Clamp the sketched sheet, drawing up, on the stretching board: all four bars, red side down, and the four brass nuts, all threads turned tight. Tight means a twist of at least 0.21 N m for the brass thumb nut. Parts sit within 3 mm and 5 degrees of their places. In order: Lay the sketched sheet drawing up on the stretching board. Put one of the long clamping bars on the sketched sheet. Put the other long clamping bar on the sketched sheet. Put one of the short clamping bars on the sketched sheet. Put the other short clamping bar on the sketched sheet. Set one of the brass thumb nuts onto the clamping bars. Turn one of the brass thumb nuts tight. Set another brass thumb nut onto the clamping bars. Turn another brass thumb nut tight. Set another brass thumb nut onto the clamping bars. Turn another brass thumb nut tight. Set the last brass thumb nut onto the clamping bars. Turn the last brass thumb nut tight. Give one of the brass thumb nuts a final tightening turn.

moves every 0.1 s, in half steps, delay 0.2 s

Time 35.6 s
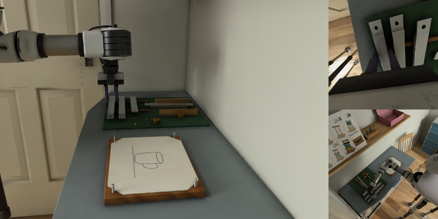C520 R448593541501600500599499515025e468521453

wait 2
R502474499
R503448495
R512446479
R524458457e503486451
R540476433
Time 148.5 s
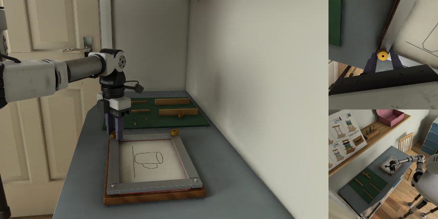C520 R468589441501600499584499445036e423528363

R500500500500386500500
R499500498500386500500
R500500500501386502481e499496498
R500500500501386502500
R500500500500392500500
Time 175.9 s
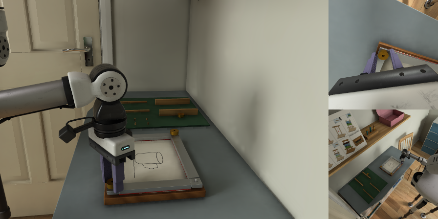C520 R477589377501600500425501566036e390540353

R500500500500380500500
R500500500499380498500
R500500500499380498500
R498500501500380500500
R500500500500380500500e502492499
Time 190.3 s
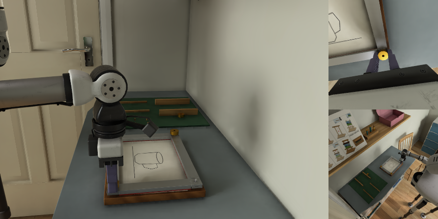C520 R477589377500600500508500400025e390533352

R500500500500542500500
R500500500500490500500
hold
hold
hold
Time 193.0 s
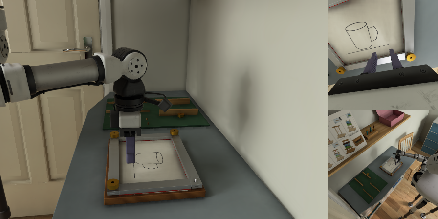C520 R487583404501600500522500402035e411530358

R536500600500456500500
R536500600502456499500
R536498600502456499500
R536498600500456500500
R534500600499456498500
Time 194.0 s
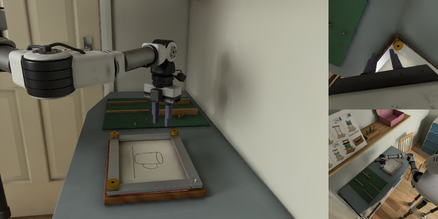C520 R506583459500600500588500452035e452528390

R536500600501456497500
R536500600502456499500
R536500600500456500500
R535500596499456498500
R530504581499464498500
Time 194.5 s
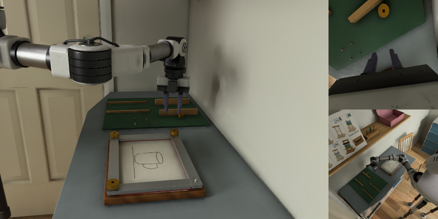C520 R516583487500600500600500492035e465526415

R522512562502472499500
R515522541502482499500
R510528524500490500500
R506518511499494498500
hold
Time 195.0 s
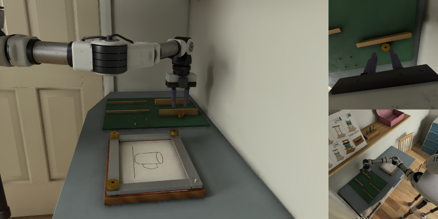C520 R522586504500600500598500519035e468528432

hold
hold
hold
R500500500
hold
hold
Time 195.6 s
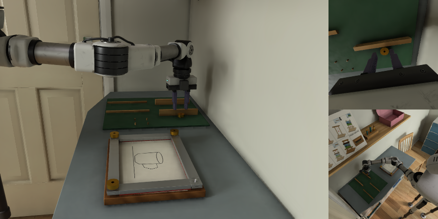C520 R522587505501600500598499521035e468528432

R503512497500516500500
R507526496500528500500
R505534496500520500500
R502534499
R500522500
hold
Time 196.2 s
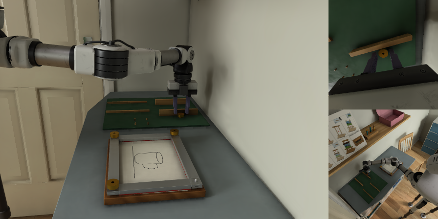C520 R523594504501600500600499508035e468531432

hold
R500500500500500500478
hold
hold
hold
hold
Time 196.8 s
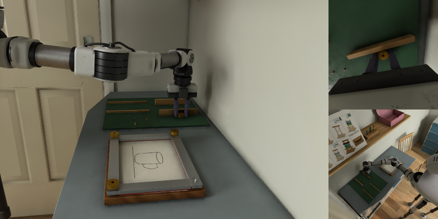C520 R523595504501600500600499508027e468532432

hold
R500472500
R501448496500498500500
R500442475500492500500
R501452451501484502500
R503470424501476502500
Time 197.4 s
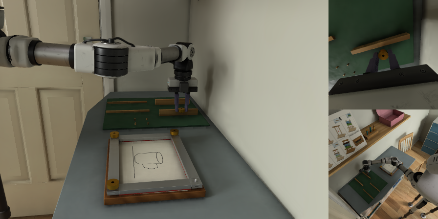C520 R523586502501600500599499511026e468527430

R501486403500468500500e483500419
R500494395500464500500e477504415
R500496393500464500500e475502420
R500496393500466500500
R500496393500466500500
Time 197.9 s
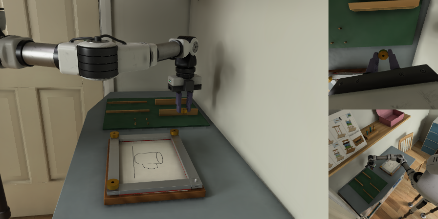C520 R524582477501600500592499539026e463526409

R502496394499464503500
R502496394499464503500
R502496392500464500500
R502494392500464500500
R502494394498464501500
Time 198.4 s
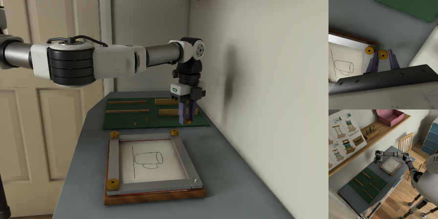C520 R524581448501600500574499567026e453525391

R500496395498464501500
R500496393500464500500
R502494392500466500500e462502460
R502494394500466500500e466502467
R502496394500464500500e469498470
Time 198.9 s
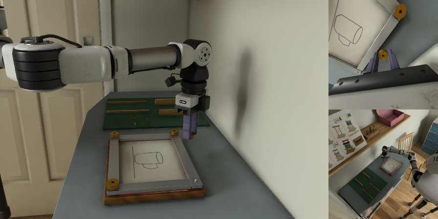C520 R524579419501600500548500588026e443524378

R502494394499464498500e470494472
R501496397497466499500e476496478
R501496411498470501500e483498485
R502498432500476500500
R501498458500484500500
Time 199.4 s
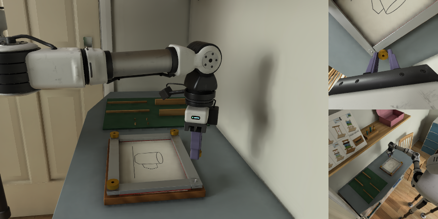C520 R525578391501600500518500598026e436524372

R500498475498492501500
hold
hold
R500500500
hold
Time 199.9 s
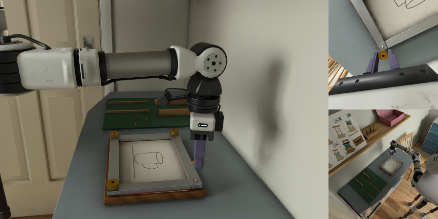C520 R525578385500600499511501599026e435523371

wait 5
R497522499502498499500
R495542497
R496542499502500499500
R498532501
R498522501
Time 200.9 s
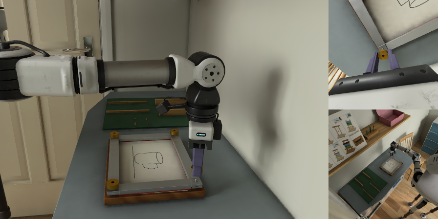C520 R524584384501600500510500599026e434527370

R500514500
hold
hold
R500504500500548500500
R500504500500598500500
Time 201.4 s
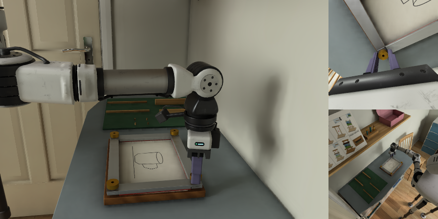C520 R524587384501600500510499599026e434528370

R500504500501616502500
R500504500501618502500
R500504500501618502500e498510501
R500506500501618502500
R499506498501620502500
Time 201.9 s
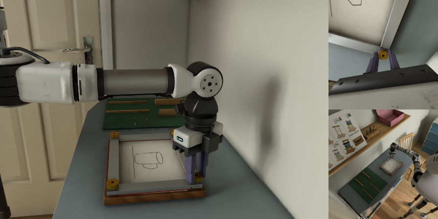C520 R524587384501600500589499545026e434529370

R499506498501620502500
R499506498501618502500
R499506498501618502500
R499506498501620502500
R499506498501620502500e501514502
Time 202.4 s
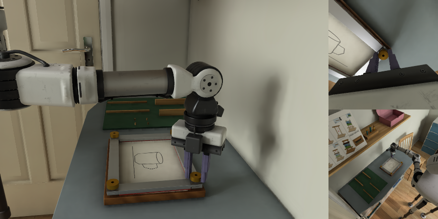C520 R524587384502600500581499441026e434530370

R497506499501618502500
R498506501501618502500
R498506501503620503500
R498506501503620503500
R498506501503618501500
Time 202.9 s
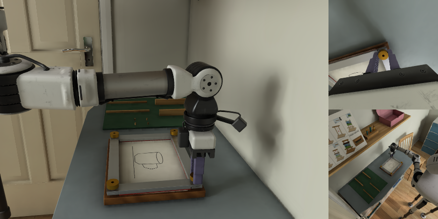C520 R524588384502600500484500401026e434532370

R498506501501618502500
R498506501501618502500
R498506501503618501500
R498504501503620501500e501518502
R500504500501620502500
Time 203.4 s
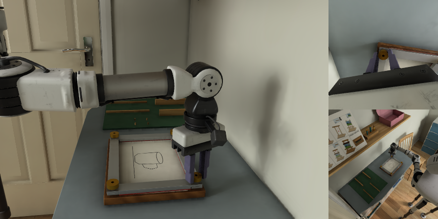C520 R524588384502600500405501469026e434533371

R501504502501618502500
R501506502503618501510
R501506502503618501509
R501506502501602502500
R501504502501520502500
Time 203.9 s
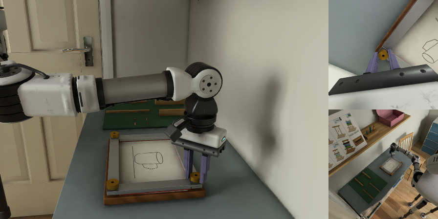C520 R524588384501600500429501571026e434536371

R500502500500432500500
R499498498500390500500
R500498500500382500500
R501498502500380500500
R500498500499380498500
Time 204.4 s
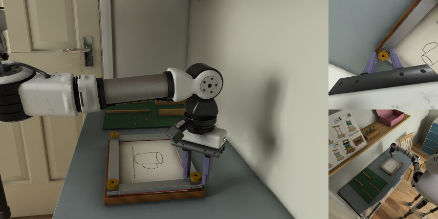C520 R524588384501600500404501529035e434534371

R499498498499380498500
R500500500500380500500e500496500
R500500500500380500500
R500500500500380500500
R500498500499380498500
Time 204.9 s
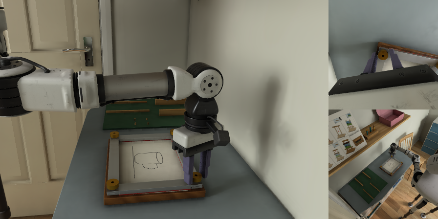C520 R524588384501600500433501426035e434532371

R500500500501380497500
R500502500500380500500
R500500500500380500500
R501498502499380498500
R500500500499380498500e497502499
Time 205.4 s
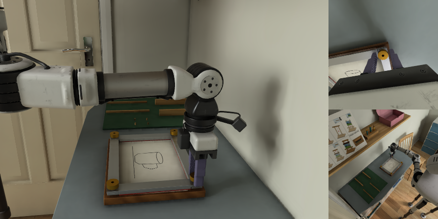C520 R524588384501600500538500407035e434530371

R500500500500380500500
R500502500500380500500
R500500500499380498500
R499500498499380498481
R500500500500380500500
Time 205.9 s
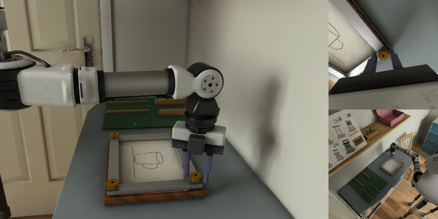C520 R524588384501600500600499494035e434530370

R500500500500388500500
R500500500500430500500
R500500500500476500500
R500500500500496500500
hold
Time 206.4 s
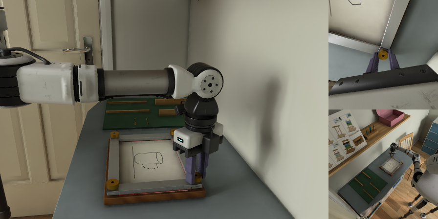C520 R524588384501600500576499565026e434529370

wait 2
R500500500500546500500
R500500500500592500500e500508500
R500500500500608500500
R500500500501610502500
R500500500501610502500
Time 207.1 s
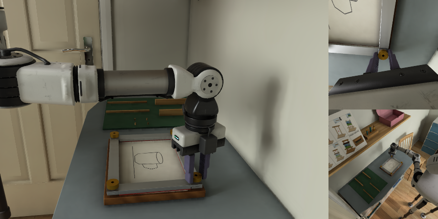C520 R524588384501600500596499527026e434530370

R500500500500610500500
R500500500501610502500
R500500500501610502500
R500500500501610502500e501510502
R500500500501610502500
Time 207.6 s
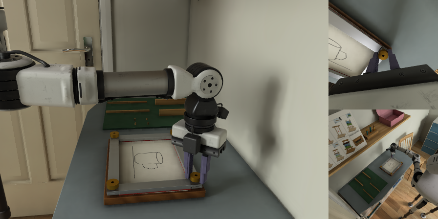C520 R524588384501600500572500431026e434530370

R500500500501610502500
R500500500501610502500
R500500500500610500500
R500500500500610500500
R500500500503610501500
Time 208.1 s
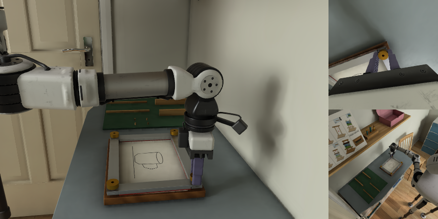C520 R524588384501600500478500402026e434532371

R500500500503610501500e501512502
R500500500500610500500
R500500500500610500500
R500500500500610500500
R500500500501610502500
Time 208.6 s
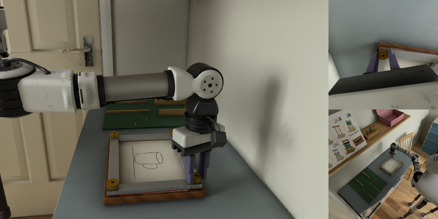C520 R524588384501600500405501468026e434534371

R500500500501610502500
R500500500501610502510
R500500500501610502500e501516504
R500500500501596502500
R500500500500516500500
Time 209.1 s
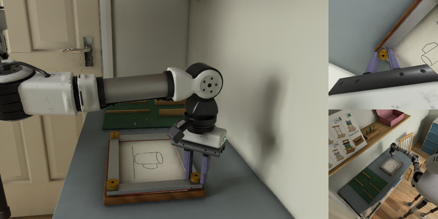C520 R524588384501600500424501565026e434536371

R500500500500428500500
R500500500500388500500
R500500500500380500500
R500500500499380498500
R500500500499380498500
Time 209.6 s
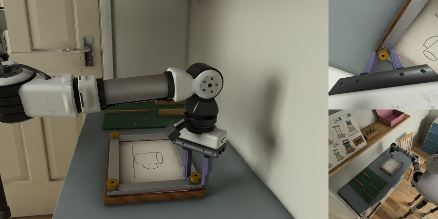C520 R524588384501600500408501540036e434535371

R500500500500380500500
R500500500500380500500
R500500500499380498500
R500500500499380498500
R498500501500380500500
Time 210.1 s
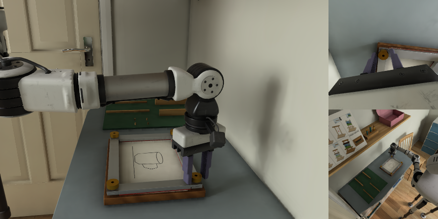C520 R524588384501600500425501434036e434532371

R500500500500380500500
R500500500499380498500e497504499
R500500500499380498500
R500500500500380500500
R500500500500380500500
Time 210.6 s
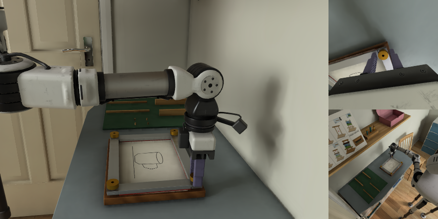C520 R524588384501600500527500404036e434531370

R500500500502380499500
R500500500499380498500
R500500500499380498500
R500500500500380500500
R500500500500380500500
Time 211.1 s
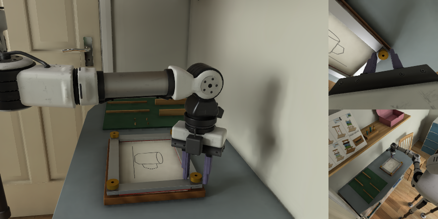C520 R524588384501600500598499483036e434530370

R500500500499380498481
R500500500499380498500
R500500500500388500500
R500500500500430500500e503504501
hold
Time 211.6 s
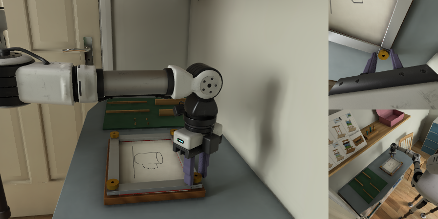C520 R524588384501600500559499581036e434528370

R500500500500496500500
hold
hold
hold
R500500500500550500500
R500500500501600502500
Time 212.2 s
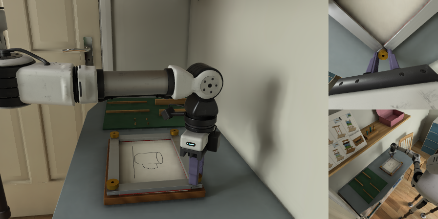C520 R524588384501600501541499591026e434529370

R500500500501618502500
R500500500501620502500
R500500500500620500500e500510500
R500500500501620502500
R500500500501620502500
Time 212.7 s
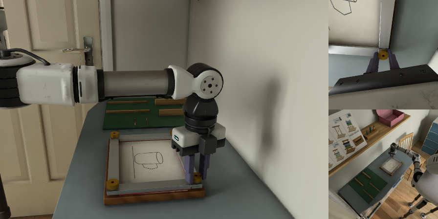C520 R524588384501600501597499523026e434530370

R500500500501620502500
R500500500501620502500
R500500500501620502500
R500500500501620502500
R500500500501620502500
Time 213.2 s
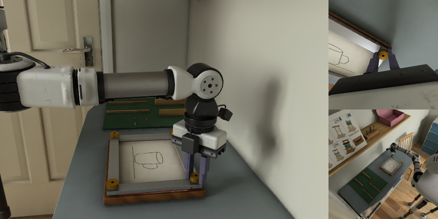C520 R524588384501600501563500422025e434531370

R500500500501620502500
R500500500501620502500e501512502
R500500500501620502500
R500500500501620502500
R500500500501620502500
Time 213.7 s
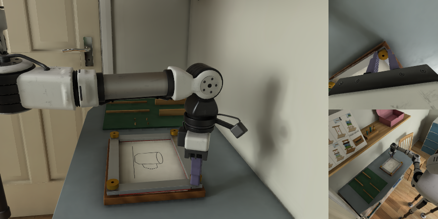C520 R524588384501600500457501410025e434533371

R500500500501622502500
R500500500501622502500
R500500500501620502500
R500500500501620502500e501514504
R500500500503620501511
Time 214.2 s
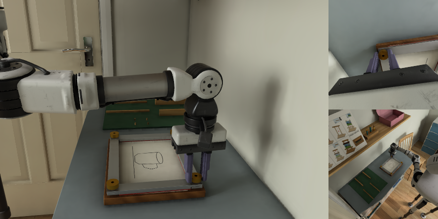C520 R524588384501600500400501501025e434534371

R500500500503620501500
R500500500501604502500
R501502502501520502500
R501502502500430500500
R500500500500388500500
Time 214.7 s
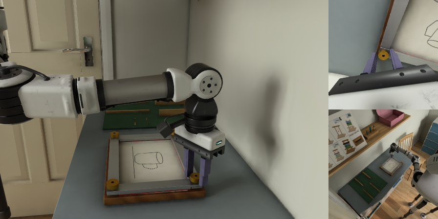C520 R524588384501600500445501584036e434536371

R499500498500380500500
R500500500500380500500
R498500501499380498500
R500500500499380498500
R499500498500380500500
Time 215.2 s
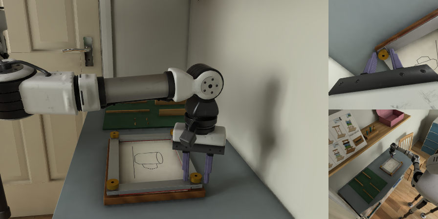C520 R524588384501600500400501496036e434533371

R500500500500380500500
R500500500499380498500e502500499
R500500500499380498500
R500500500500380500500
R500500500500380500500
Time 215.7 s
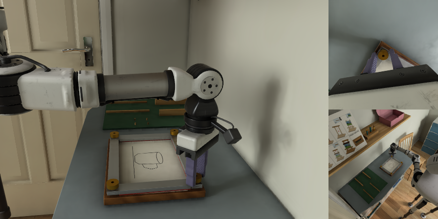C520 R524588384501600500461501408036e434532371

R500500500500380500500
R500500500499380498500
R500500500501380497500
R500500500500380500500
R500500500500380500500
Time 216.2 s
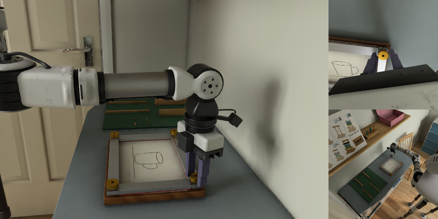C520 R524588384501600500566499425036e434530370

R501500502500380500500e498500501
R500500500499380498500
R500500500499380498500
R500500500500380500481
R500500500500380500500
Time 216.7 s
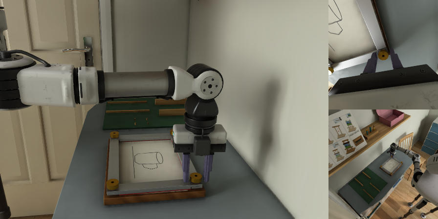C520 R524588384501600500596499527036e434529370

R500500500500390500500
R500500500500430500500
R500500500
R500500500500496500500
hold
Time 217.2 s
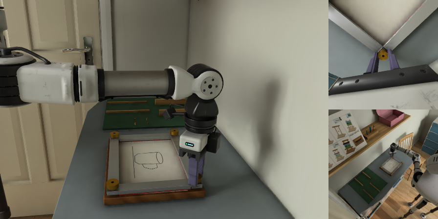C520 R524588384501600500541499591025e434528370

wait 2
R500500500500550500500e500508500
R500500500500600500500
R500500500500618500500
R500500500501620502500
R500500500501620502500
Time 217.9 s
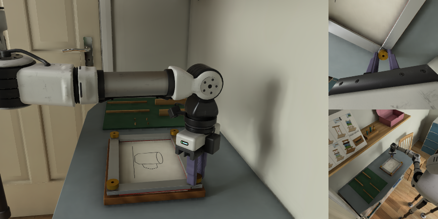C520 R524588384501600500578499563025e434529370

R500500500501620502500
R500500500501620502500
R500500500501620502500e501510502
R500500500501620502500
R500500500503620501500
